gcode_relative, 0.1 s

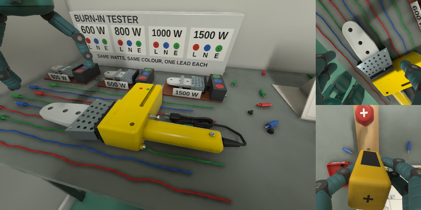R 401 -681 205, -2 -1 -100, 1 100 -1, 36, tips 0 -27 145, 12 29 146, -12 24 147. L 366 272 147, -1 0 -100, 80 -60 0, 110, tips 0 64 146, 12 -63 147, -12 -63 147. Base. Head 14 40. Camera 191 20 247, 75 18 -64, 23 -97 0

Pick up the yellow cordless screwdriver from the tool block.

T1 G91 G1 X0.0 Y-0.1 Z14.0 A0.0 B0.0 C0.0 S21.5
T2 G91 G1 X0.0 Y0.0 Z0.0 A0.0 B0.0 C0.0 S109.4
